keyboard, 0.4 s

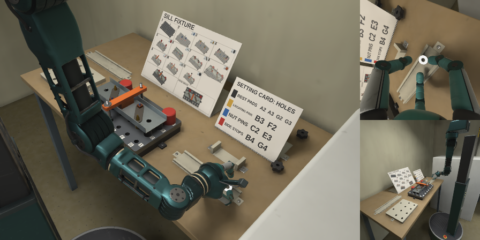R 139 729 557, 47 74 48, -52 68 -52, 41, tips 0 -29 153, 25 14 152, -25 14 152. Base. Camera 776, 1 66 76, 100 -1 0

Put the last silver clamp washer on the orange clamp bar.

> d8 f6 w3 i3 j1 x1
